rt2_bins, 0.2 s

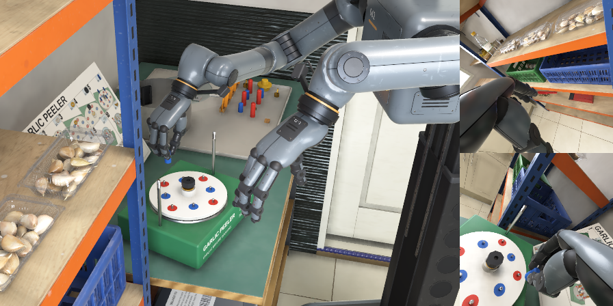R 588 -22 174, 5 3 -100, 73 68 6, 4, tips 17 36 123, 24 57 124, 6 57 124, -13 42 57. L 428 431 384, 0 0 -100, -87 -50 1, 96, tips 17 13 122, 29 -106 123, 6 -107 125, -18 -107 121. Base. Camera 593 1201 958, -10 -83 -54, -99 10 3

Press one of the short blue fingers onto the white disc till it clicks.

0 132 162 126 128 128 139 255 128 128 128 128 128 128 128 128 128 128 128 128 128 128 128 128 128 128 0 128 128 128 128 128 128 128 128 128 128 128 128 128 128 128
